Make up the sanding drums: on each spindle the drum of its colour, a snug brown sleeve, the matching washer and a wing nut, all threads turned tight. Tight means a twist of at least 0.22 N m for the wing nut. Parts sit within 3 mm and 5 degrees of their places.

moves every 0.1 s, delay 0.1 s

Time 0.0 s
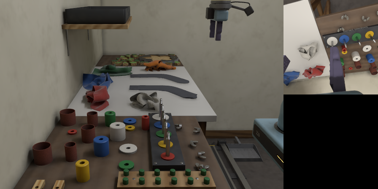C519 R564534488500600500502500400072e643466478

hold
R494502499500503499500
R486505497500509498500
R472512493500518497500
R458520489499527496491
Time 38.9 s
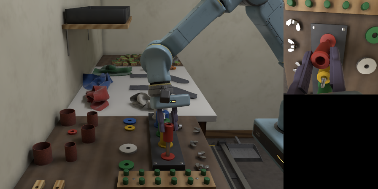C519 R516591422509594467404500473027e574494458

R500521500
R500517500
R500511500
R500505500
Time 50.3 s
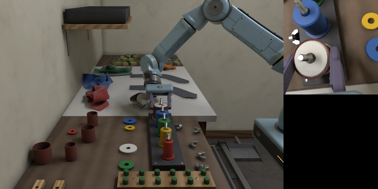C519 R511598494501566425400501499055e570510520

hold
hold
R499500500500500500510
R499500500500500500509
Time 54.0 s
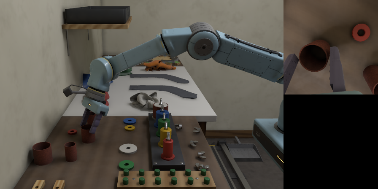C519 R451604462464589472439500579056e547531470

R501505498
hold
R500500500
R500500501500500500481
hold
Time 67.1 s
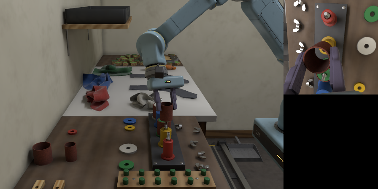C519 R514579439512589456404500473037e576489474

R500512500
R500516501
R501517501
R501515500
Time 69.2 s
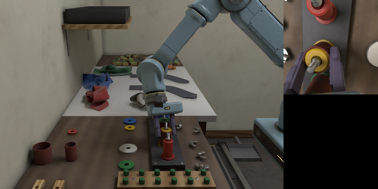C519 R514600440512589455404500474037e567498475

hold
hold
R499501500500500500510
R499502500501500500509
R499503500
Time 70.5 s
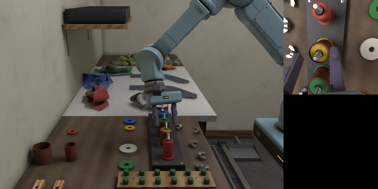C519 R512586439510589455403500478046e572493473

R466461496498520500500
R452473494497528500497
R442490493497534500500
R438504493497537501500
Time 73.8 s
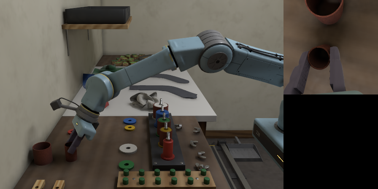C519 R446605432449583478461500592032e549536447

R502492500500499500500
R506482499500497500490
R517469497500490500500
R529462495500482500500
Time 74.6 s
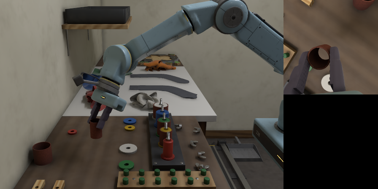C519 R468583428463583458424499565032e560510456

R569482490500458499500
R571487490500458499500e520475524
R567494491500460499500e516481519
R562500493500463499500
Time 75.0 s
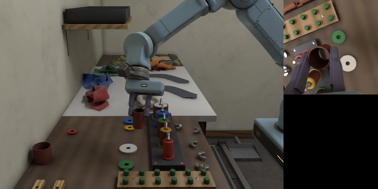C519 R501576423498583444400499502031e572494469

R546506495500472499500
R528508498500483499500
R513506499500492499500
hold
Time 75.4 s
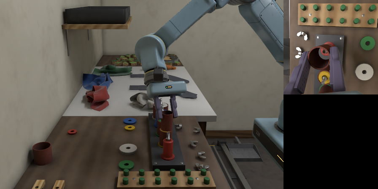C519 R515578422514583446403500474031e574492471

R501500500
hold
R500500500
R500503500
R500506501
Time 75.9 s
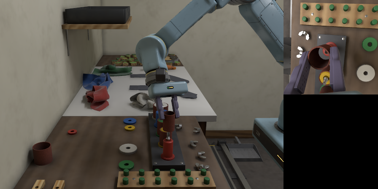C519 R515578422515583446404500474031e573492471

R500511501
R500516501
R500518500
R500515500
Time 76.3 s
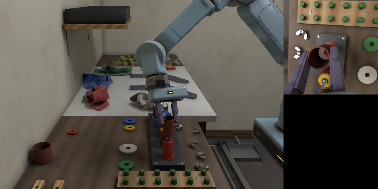C519 R515584422515583446404500474031e571494471

R500513500
R500512500
R500511500
R500512500
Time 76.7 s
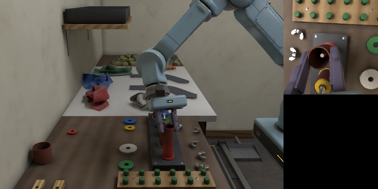C519 R515589422515583446404500474031e569496471

R500513500
R500514500
R500513500
R500513500
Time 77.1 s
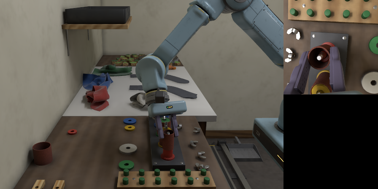C519 R515594422515583446404500474031e567499471

R500513500
R500513500
R500510500
R500508500
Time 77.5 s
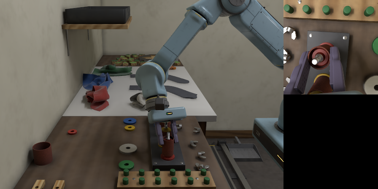C519 R515598422515583446404500474031e565501471

hold
hold
R500504500501499500500
R500506500
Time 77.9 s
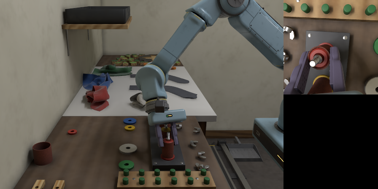C519 R515599422515583446404500473031e564501471

R500507500
hold
R500508500
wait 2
R499501500500500500500
hold
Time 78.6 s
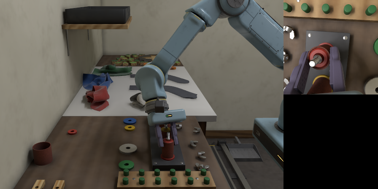C519 R515599422516583446404501473032e564501471

hold
hold
R500500500
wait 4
R500500500500500500510
R500500500500500500509
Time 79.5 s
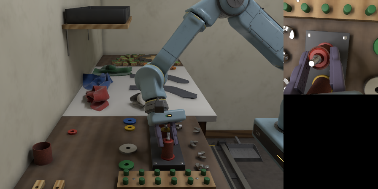C519 R515599422516583446404500473032e564501471

hold
hold
R500501500
hold
R499493500
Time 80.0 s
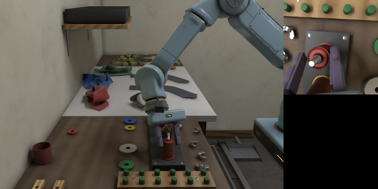C519 R515599422516583446404500473041e564501471

R497477500501501501500
R493464503502502501500
R486456507503503501500
R475465513505505501527
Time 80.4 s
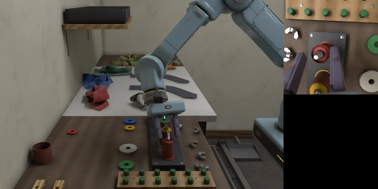C519 R513588423514584447403500475041e570495470

R464485520507508501500
R456508524509510501500
R454528525509510501500
R459539522508509502500
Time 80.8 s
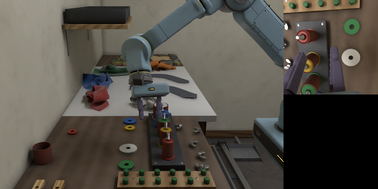C519 R496584432506590456401501487041e563503468

R465544520507508501500
R472539516506507501500
R482529510504504501500
R491517505502502501500
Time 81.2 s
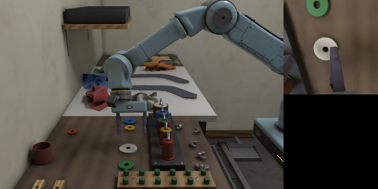C519 R482601440501593464400500498067e554516466

R496508502501501500500
hold
hold
R501504500
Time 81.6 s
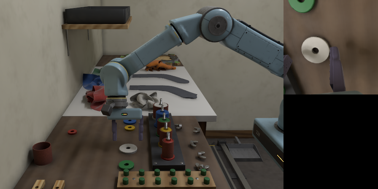C519 R481604440501594466400500499068e553518466

R501509500
R502515501
R503518501
R503514500
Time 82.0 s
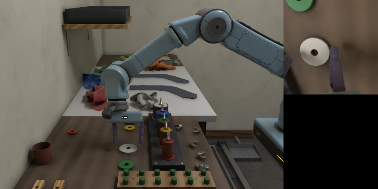C519 R481608441501594466400500499068e552519466

R502507500
R502502500
R501501500
hold
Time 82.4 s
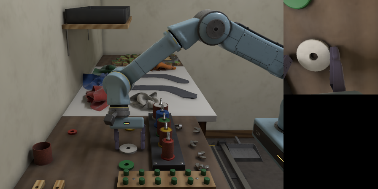C519 R483612441501594466400500499068e552520466

R500500500500500500481
hold
hold
hold
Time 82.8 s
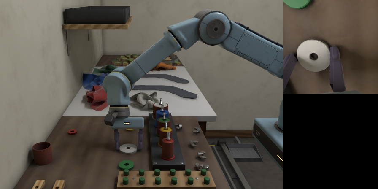C519 R483612441501594466400500499055e552520466

hold
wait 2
R500500500500500500490
hold
hold
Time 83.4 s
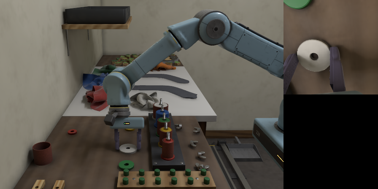C519 R483612441501594466400500499055e552520466

hold
hold
R501492503
R504481508500501500500
R510468518500503500500
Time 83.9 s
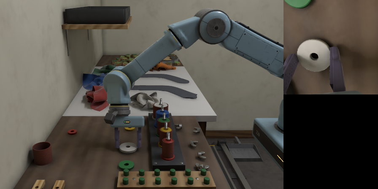C519 R483608442500594466400500499055e553518467

R515460528500504500500
R519459538500505500500
R523462545500506500500
R526468549500507499500
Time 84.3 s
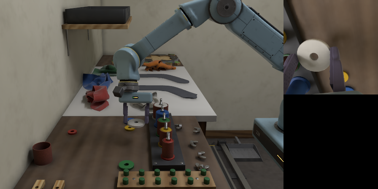C519 R491591458497594466400499507055e564502475

R527472552500507499500
R528478554500507500500
R528485554500507500500
R527495552500507499500
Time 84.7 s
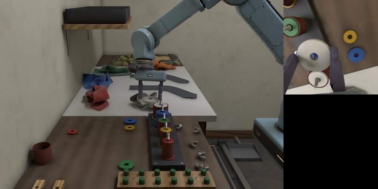C519 R503581481493594466402499518055e575490485

R523506545500506499500
R516512531500504500500e506498518
R509511518500503500500
R504507508
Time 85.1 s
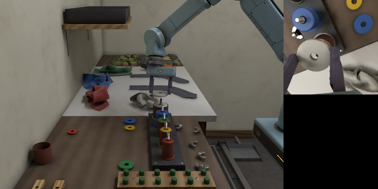C519 R510584496491594466403500525055e578489492

hold
hold
hold
R500502500
R500505500
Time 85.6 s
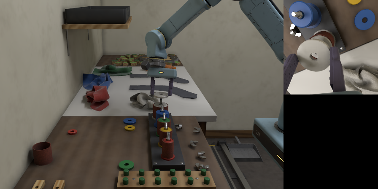C519 R511585496491594467403500525055e578489493

R500510500
R500514500
R500515500
R500514500
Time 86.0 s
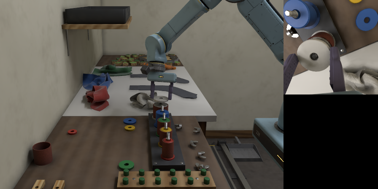C519 R511591496491594466403500525055e576491493

R500510500
R500505500
R500502500
hold
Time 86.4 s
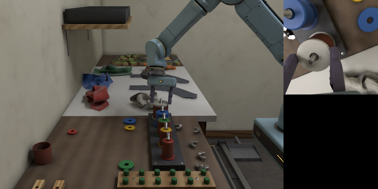C519 R511594496491594466403500525055e575492494

hold
R500501500500500500510
R499501500500500500508
hold
hold
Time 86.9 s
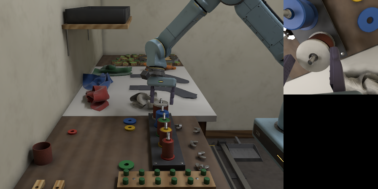C519 R510594496492594466403500525063e574493494

R500498500
R499494500
R497486497
R495476490500501500500
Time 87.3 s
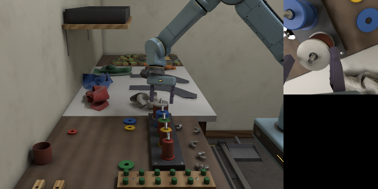C519 R510591496491594466403500525063e575491493

R491473478501503500500
R487475464500506500500
R483485453500507500492
R480496447500508500500
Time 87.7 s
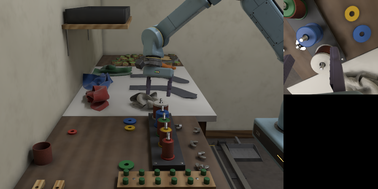C519 R506581484489594467405500531063e578488487

R479507445500508500500
R480513445500508500500
R480517445500509500500
R480520446500508501500
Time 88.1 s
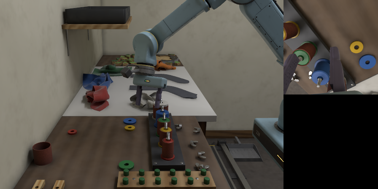C519 R497585460486594469410500543055e574491473

R480522447500508501500
R480524447500508500500
R481526450500508500500
R483526455500507501500
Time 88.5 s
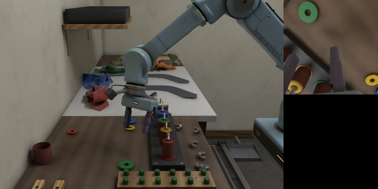C519 R487596434482594472417500555055e566503454

R486523463500505501500
R490517476500504500500
R495510487
hold
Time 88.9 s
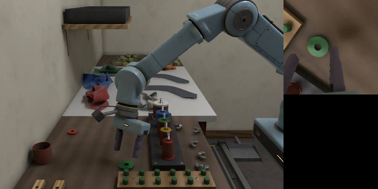C519 R483604422480594473420500560055e562512445

hold
hold
hold
R500505500
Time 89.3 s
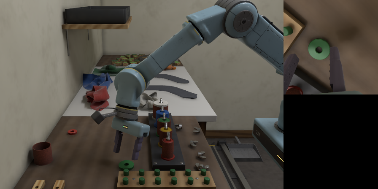C519 R483604422480594473420500560055e562512445

R500510501
R501515500
R502517499
R502514499
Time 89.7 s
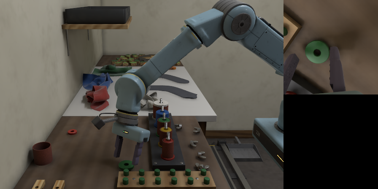C519 R484610422480594473420500560055e561514445

R502508499
hold
hold
R499500500500500500481
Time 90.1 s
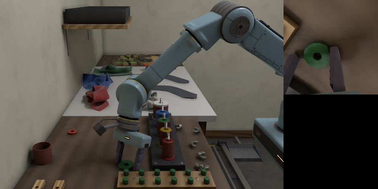C519 R484612421480594473420500560055e560515445

hold
hold
hold
hold
